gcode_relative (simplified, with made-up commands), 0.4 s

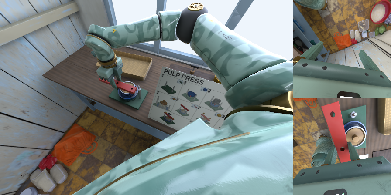R 511 -52 173, -1 0 -100, 61 -79 0, 34. L 326 554 330, 0 0 -100, 0 100 0, 110. Base. Head -28 58. Camera 153 -32 556, 47 -25 -85, -47 -88 0

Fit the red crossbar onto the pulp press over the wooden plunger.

T1 G91 G1 X18.7 Y-38.8 Z-8.9 A0.0 B0.0 C0.0 S23.3
